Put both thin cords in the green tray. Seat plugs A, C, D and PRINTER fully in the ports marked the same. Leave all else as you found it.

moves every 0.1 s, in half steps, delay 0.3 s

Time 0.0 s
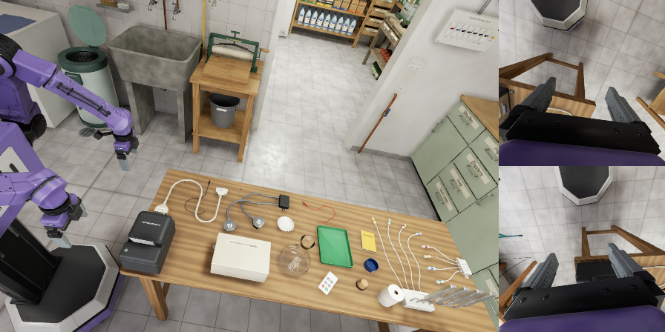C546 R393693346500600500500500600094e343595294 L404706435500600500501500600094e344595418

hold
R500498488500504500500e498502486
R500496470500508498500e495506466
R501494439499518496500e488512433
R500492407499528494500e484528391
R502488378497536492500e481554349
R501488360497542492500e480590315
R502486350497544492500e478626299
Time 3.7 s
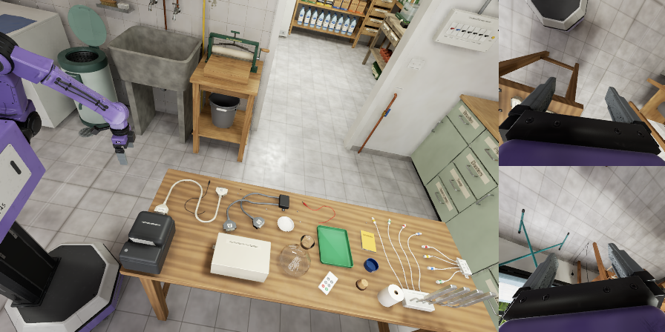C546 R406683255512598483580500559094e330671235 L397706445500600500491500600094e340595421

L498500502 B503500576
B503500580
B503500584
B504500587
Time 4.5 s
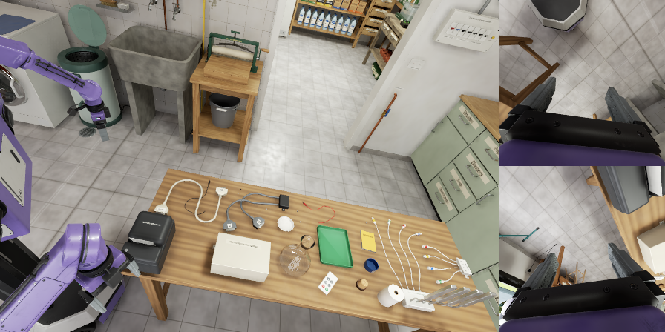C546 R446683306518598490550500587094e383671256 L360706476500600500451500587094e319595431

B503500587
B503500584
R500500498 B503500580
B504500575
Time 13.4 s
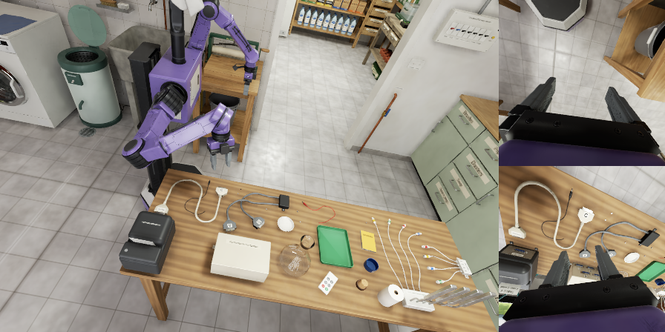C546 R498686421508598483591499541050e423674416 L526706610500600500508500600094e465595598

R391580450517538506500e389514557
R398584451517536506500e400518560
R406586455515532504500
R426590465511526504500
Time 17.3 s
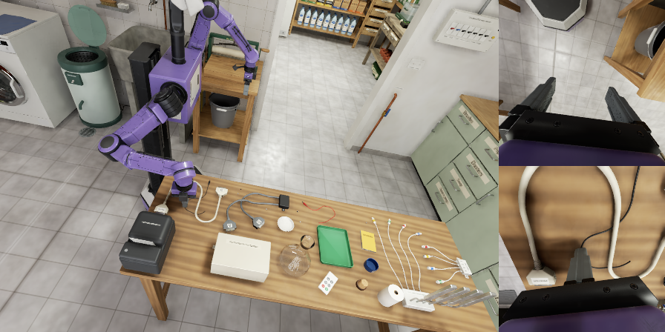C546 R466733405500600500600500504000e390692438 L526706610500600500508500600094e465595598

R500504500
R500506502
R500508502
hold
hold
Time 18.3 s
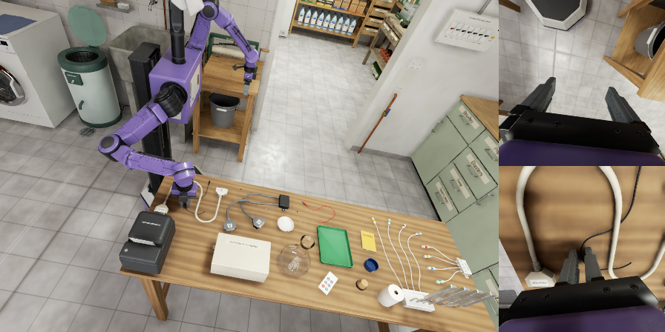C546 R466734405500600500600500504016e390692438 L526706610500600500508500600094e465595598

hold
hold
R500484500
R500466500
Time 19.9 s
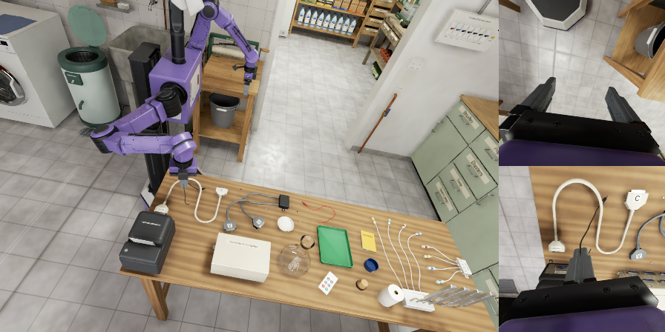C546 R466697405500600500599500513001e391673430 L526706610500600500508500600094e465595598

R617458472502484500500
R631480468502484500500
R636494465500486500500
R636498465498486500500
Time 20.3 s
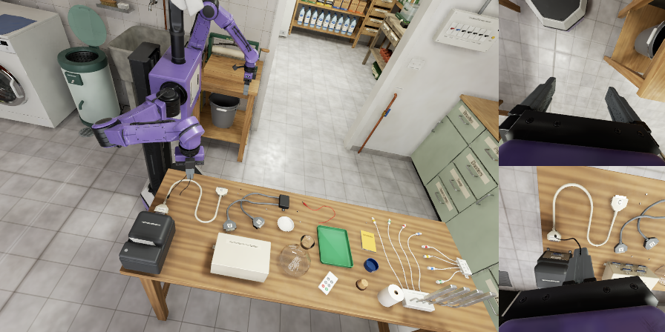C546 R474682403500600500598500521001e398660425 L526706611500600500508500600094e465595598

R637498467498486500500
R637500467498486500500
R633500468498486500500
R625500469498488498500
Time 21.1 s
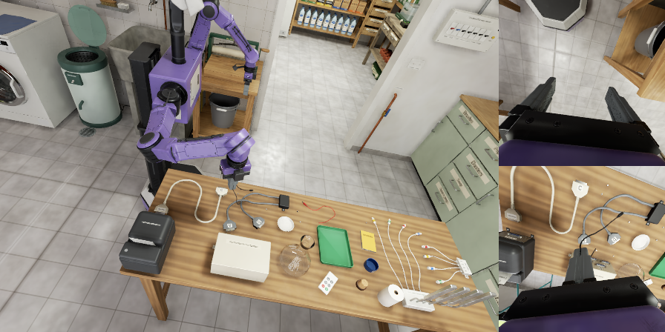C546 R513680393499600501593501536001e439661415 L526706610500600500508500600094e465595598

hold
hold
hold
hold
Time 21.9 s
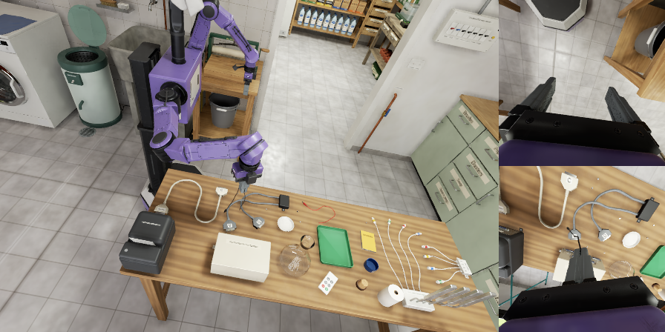C546 R521680391500600500592500538001e450660416 L526706610500600500508500600094e465595598

B517500499
B528500499
B537500499
B546500500
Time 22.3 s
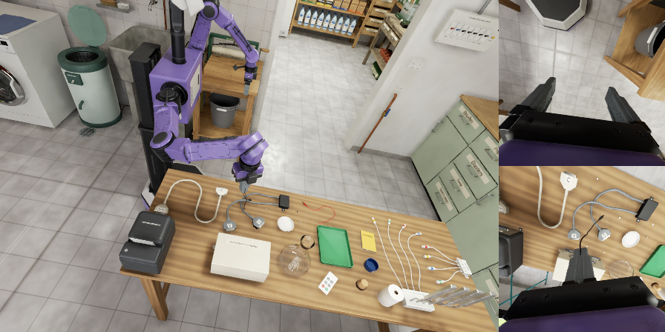C546 R522679391500600500592500538001e450660416 L527706610500600500508500600094e466595598

B553500499
B560500498
R502500500 B566500498
B571500498
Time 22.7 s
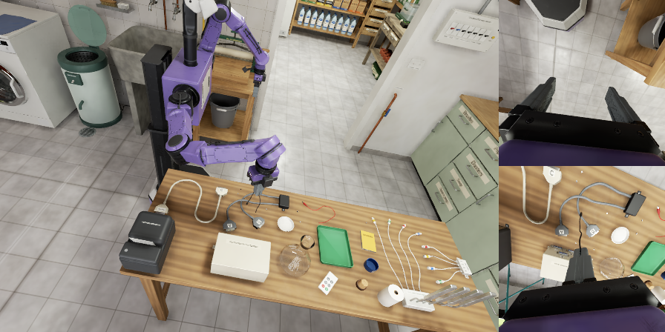C546 R538680389500600500593500538001e463660415 L543706608500600500509500600094e480595596

B574500497
B575500497
B576500497
B575500497
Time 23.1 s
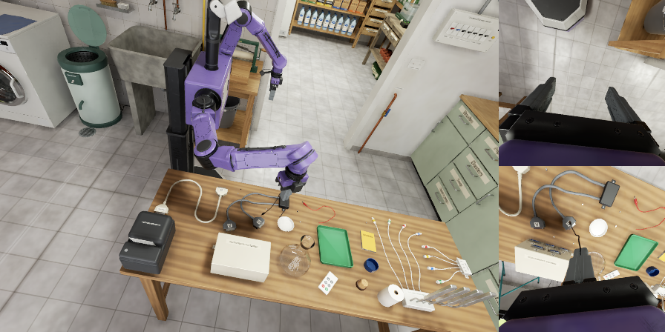C546 R563680386500600500593500537001e488660412 L570706606500600500509500600094e505595594

B573500496
B570500497
B565500497
B559500497
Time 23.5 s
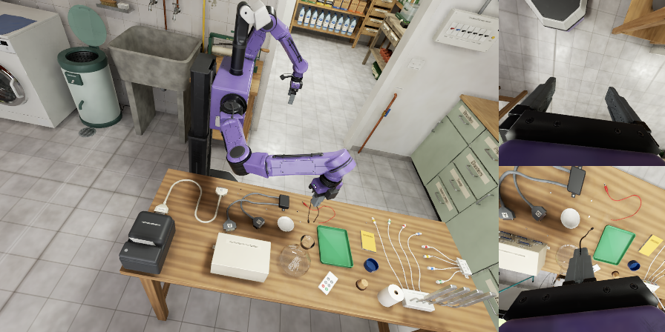C546 R592680383500600500593500536001e517660409 L601706602500600500510500600094e536595591

B552500498
B544500499
B535500499
B526500499
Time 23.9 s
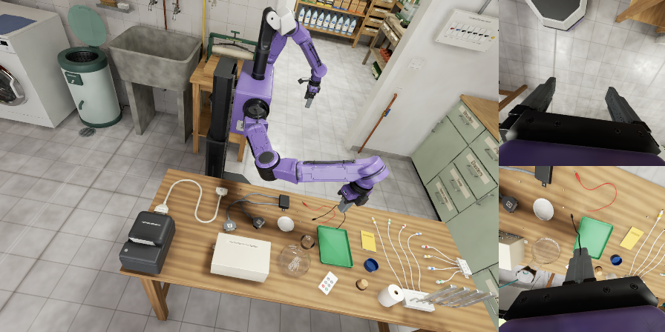C546 R617680379499600500593501536001e542660406 L627706599500600500511500599094e562595588

B517500499
hold
hold
hold
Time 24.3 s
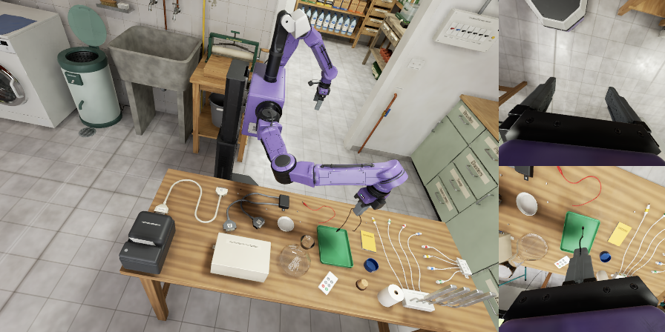C546 R629680378499600500593501535001e557660405 L640706597500600500511500599094e577595586

hold
hold
hold
hold
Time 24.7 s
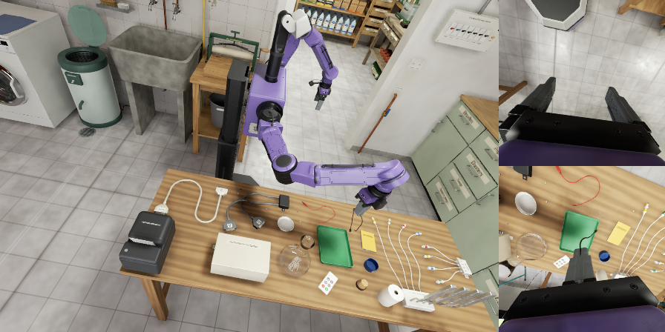C546 R629679377500600500594500535001e559660405 L640706597500600500511500599094e579595586

hold
hold
hold
hold
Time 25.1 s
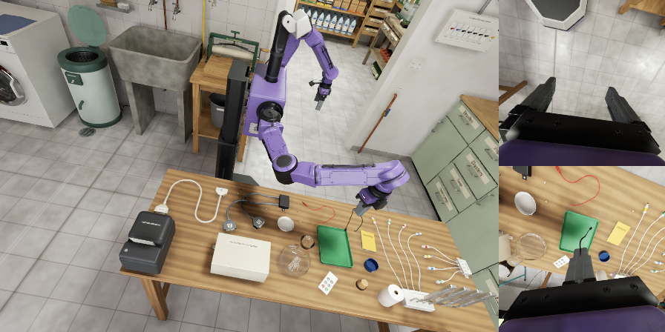C546 R630680377500600500594500535001e559660405 L641706597500600500511500599094e579595586

hold
hold
hold
hold
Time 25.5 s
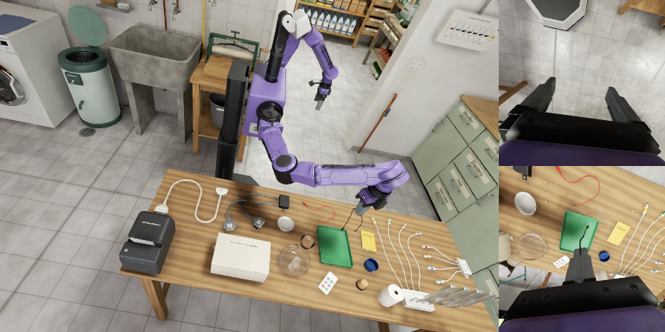C546 R630680377500600500594500535001e559660405 L640706597500600500511500599094e579595586

hold
hold
hold
hold
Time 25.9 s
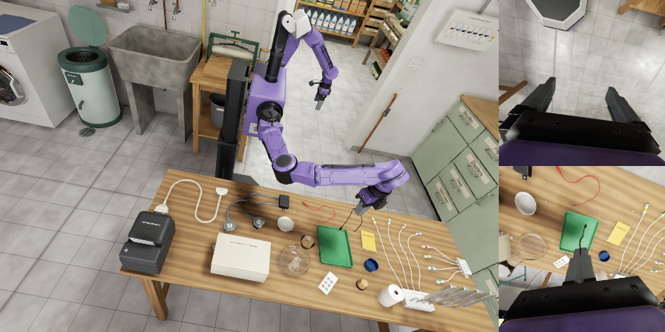C546 R630680377500600500594500535001e559660405 L640706597500600500511500599094e579595586

hold
hold
hold
hold
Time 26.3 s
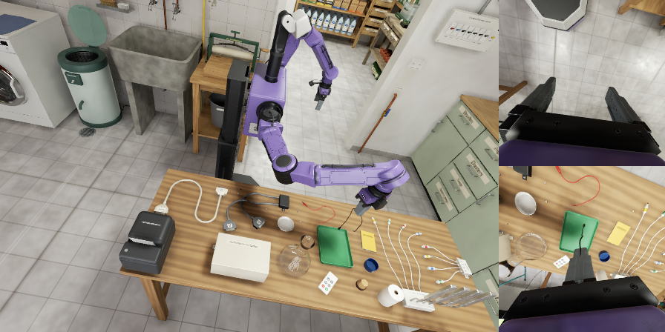C546 R630680377500600500594500535001e559660405 L640706597500600500511500599094e579595586

hold
hold
hold
hold
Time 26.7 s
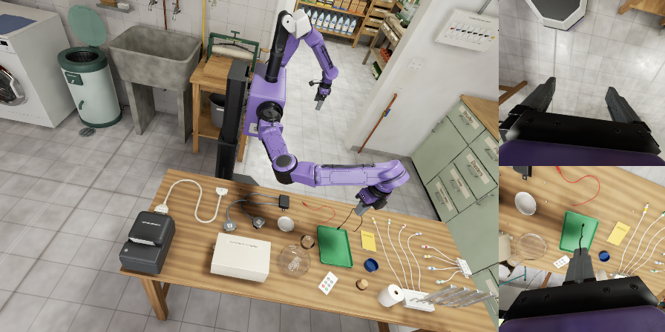C546 R630680377500600500594500535001e559660405 L640706597500600500511500599094e579595586

hold
hold
hold
R498502484
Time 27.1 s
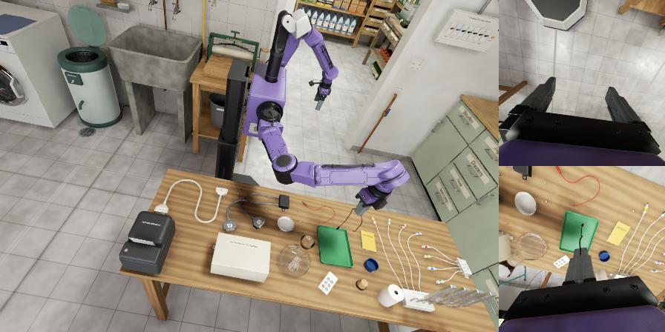C546 R630680377500600500594500535001e559660405 L640706597500600500511500599094e579595586

R497504466
R496508444
R494516430
R494538434
R494560448
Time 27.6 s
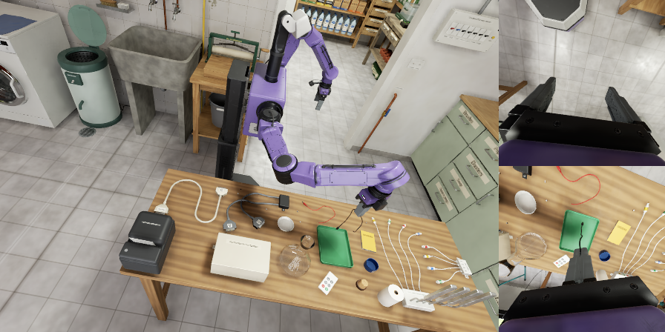C546 R629680376500600500594500535001e559660405 L640706597500600500511500599094e579595586

R496580474
R493594495
R490602516
R486608528
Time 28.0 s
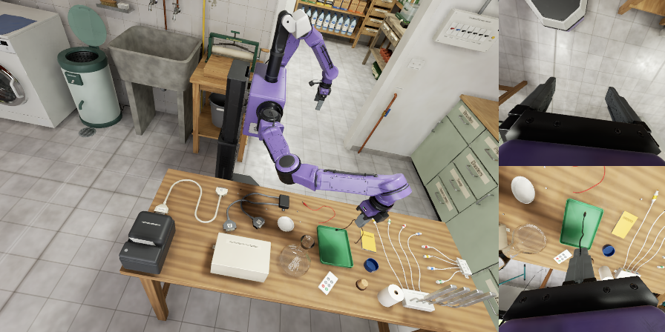C546 R629684367500600501594500535001e561660405 L640706597500600500511500599094e579595586

R486610539
R484610543
R484610543
R486608539
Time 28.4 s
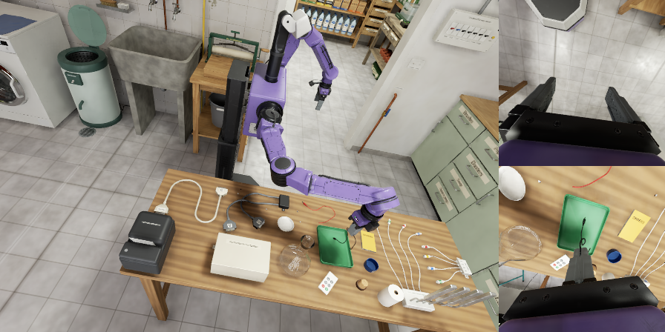C546 R628699367499600500594501535001e555663404 L640706597500600500511500599094e579595586

R489600532
R491588524
R494574513
R497562509
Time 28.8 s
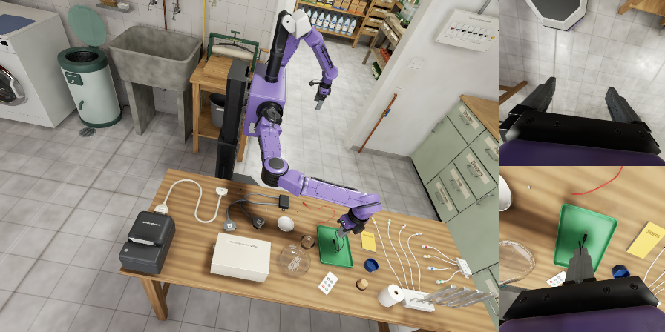C546 R626715373499600499594501535001e548664403 L640706597500600500511500599094e579595586

R499546504
R500532502
hold
hold
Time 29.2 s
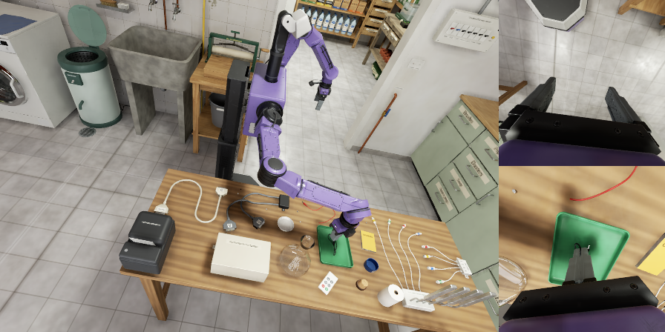C546 R624728376499600500594501535001e546665403 L640706597500600500511500599094e579595586

R500504500
hold
hold
hold
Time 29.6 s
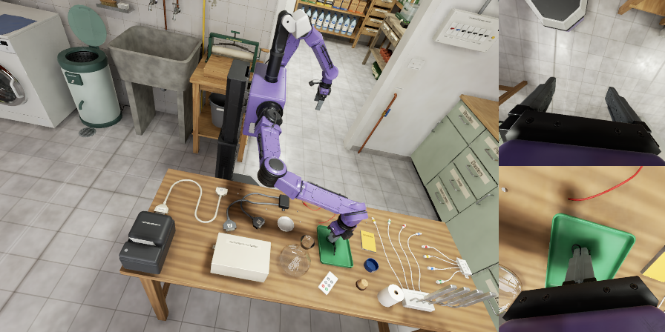C546 R625731376500600500594500535001e546665403 L640706597500600500511500599094e579595586

hold
R500500500
hold
hold
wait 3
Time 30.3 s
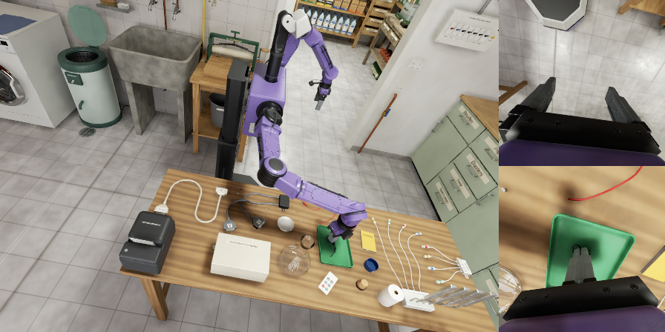C546 R625731376500600500594500535001e546665403 L640706597500600500511500599094e579595586

hold
hold
R500500500500500500517
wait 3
R500498500
R500486500
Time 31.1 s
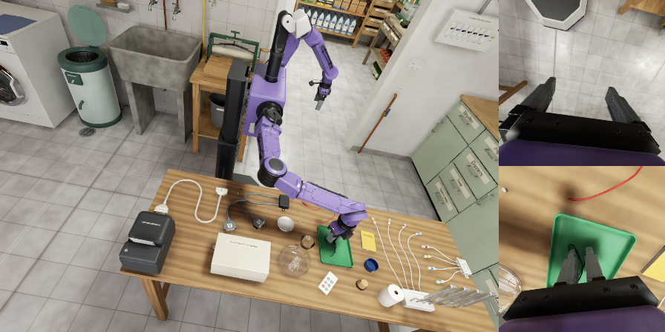C546 R625731376500600500594500535018e546665403 L640706597500600500511500599094e579595586

R500470500
R501444504500502500500
R503424510500504500540
R516424542500516500540
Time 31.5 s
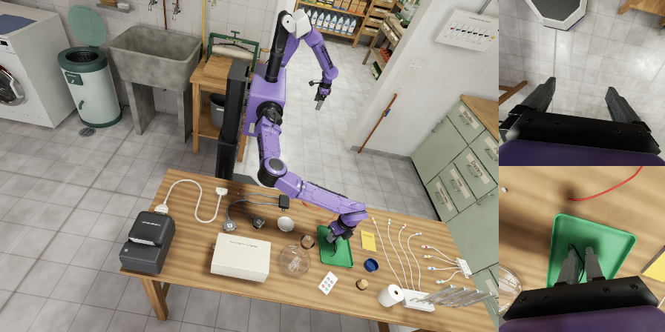C546 R625731376500600500593500535018e546665403 L640706597500600500511500599094e579595586

R530434578500532500540
R543454613500546500524
R552466632500554500500
R552476634500554500500
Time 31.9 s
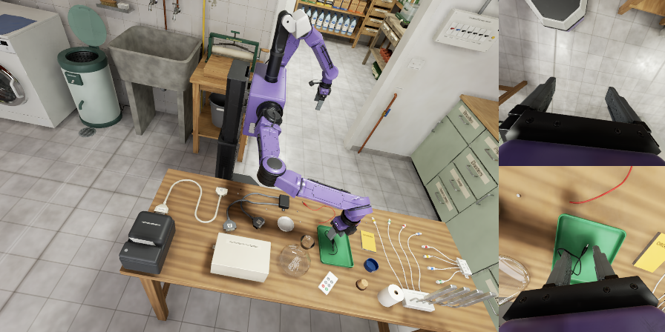C546 R625722377500600500594500533057e545664403 L640706597500600500511500599094e579595586

R549480626500552500500
R540486605500544500500
R530490580502534500500
R518494552502522500500
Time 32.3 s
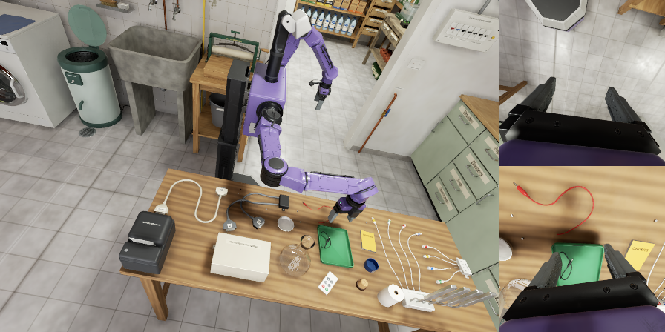C546 R632716395500600500600500509081e549664403 L640706597500600500511500599094e579595586

hold
hold
hold
R500500502
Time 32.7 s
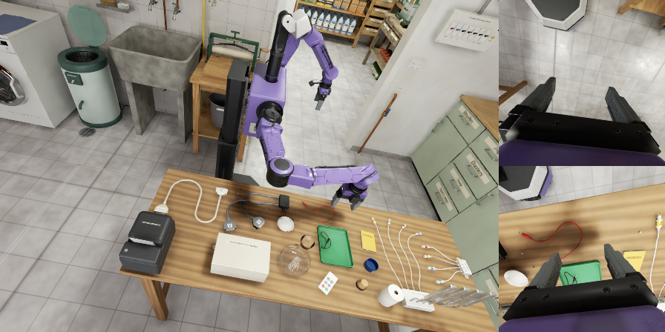C546 R637714409500600500599500489081e554664404 L640706597500600500511500599094e579595586

hold
R500502500500500500460
R500512500500504500460
R500528500500508500460
R498548502500514500477
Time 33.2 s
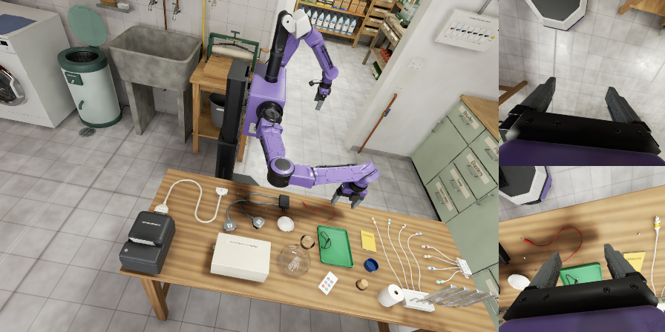C546 R638714410500600500599500487081e554664404 L640706597500600500511500599094e579595586

R498564502500518500500
R498574502500520500500
R498576502500518500500
R500568502500514500500
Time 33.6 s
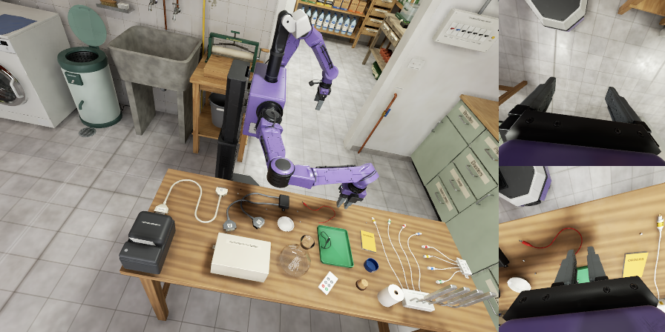C546 R638717410500600500599500484022e554665404 L640706597500600500511500599094e579595586

R500558502
R500542500
R500530500
R500520500
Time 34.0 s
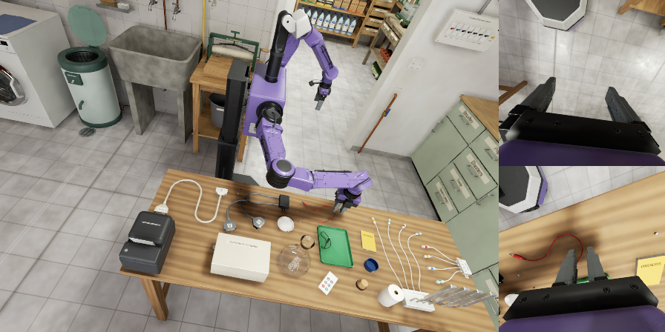C546 R638728410500600500597500475022e555666404 L640706597500600500511500599094e579595586

R500514500
hold
hold
R498502500
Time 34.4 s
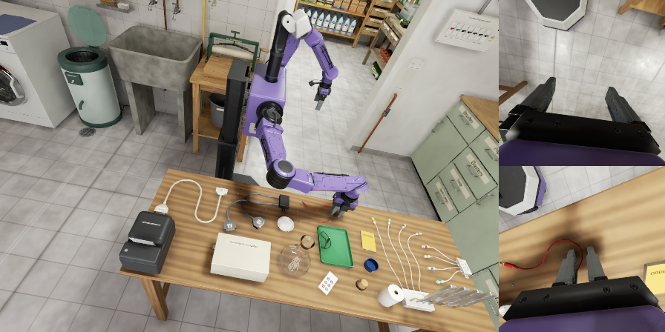C546 R638733410500600500596500473022e555667404 L640706597500600500511500599094e579595586

R498502500500500500478
hold
hold
hold
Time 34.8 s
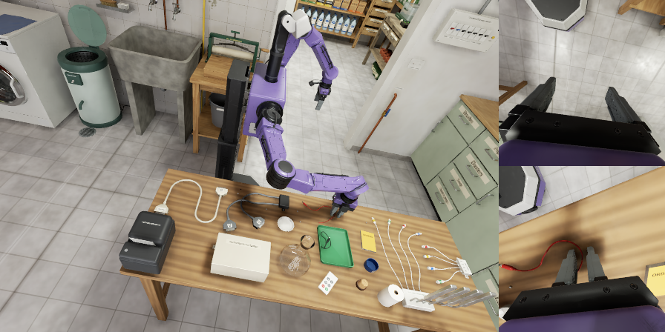C546 R638734410500600500596500473022e555667404 L640706597500600500511500599094e579595586

hold
hold
R500484500
R500466500
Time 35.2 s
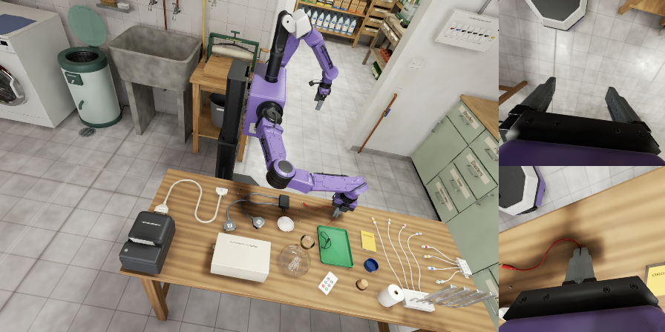C546 R638734410500600500596500473001e555667404 L640706597500600500511500599094e579595586

R500440500
R500420500500502500500
R500402502500504500500
R500388502500506500500e502490500
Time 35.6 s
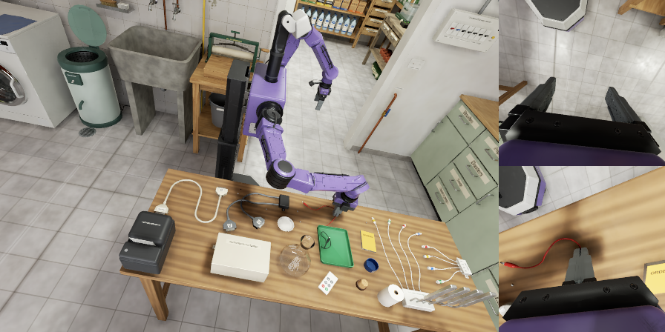C546 R638732410500600500596500473001e555667404 L640706597500600500511500599094e579595586

R500376500500508502500e506490499
R500368500500510502500e514488500
R500362500500512502500e520484501
R500364498500512500500e525480504
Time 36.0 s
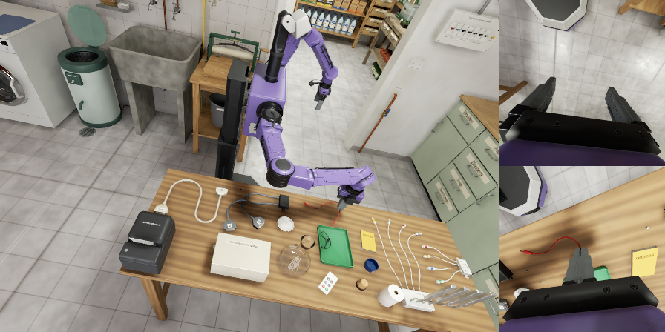C546 R638718411500600500596500471001e554665404 L640706597500600500511500599094e579595586

R499380492500510500500e521478505
R498400484498508500500e515464504 Le500498500
R495418479498508500500e505452505
R489430465498510500500e494454503
